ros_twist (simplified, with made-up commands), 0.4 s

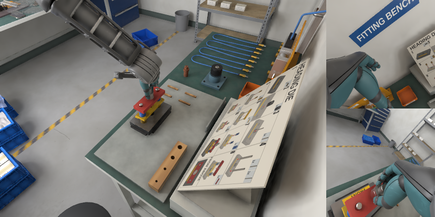R 211 -392 158, -1 -1 -100, -51 86 0, 25, tips 15 27 124, 24 66 125, 6 69 125, -10 42 56. L 456 -57 496, 0 0 -100, -100 0 0, 96, tips 15 12 123, 21 -106 124, 4 -106 125, -13 -107 122. Camera 571 -803 658, -39 55 -74, 83 56 -3

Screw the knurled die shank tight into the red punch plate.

right_twist: {linear: {x: 0.000, y: 0.001, z: -0.002}, angular: {x: -0.01, y: -0.02, z: -2.06}}
right_gripper: {position: 0.010}
right_thumb: {thumb_x: 0.000, thumb_y: 0.007, thumb_z: -0.005}
right_index: {index_x: -0.002, index_y: -0.003, index_z: -0.002}
right_middle: {middle_x: 0.001, middle_y: -0.001, middle_z: -0.003}
right_ring: {ring_x: 0.000, ring_y: 0.000, ring_z: 0.000}
left_twist: {linear: {x: 0.000, y: 0.000, z: 0.000}, angular: {x: 0.00, y: 0.00, z: 0.00}}
left_gripper: {position: 0.096}
left_thumb: {thumb_x: 0.000, thumb_y: 0.000, thumb_z: 0.000}
left_index: {index_x: 0.000, index_y: 0.000, index_z: 0.000}
left_middle: {middle_x: 0.000, middle_y: 0.000, middle_z: 0.000}
left_ring: {ring_x: 0.000, ring_y: 0.000, ring_z: 0.000}
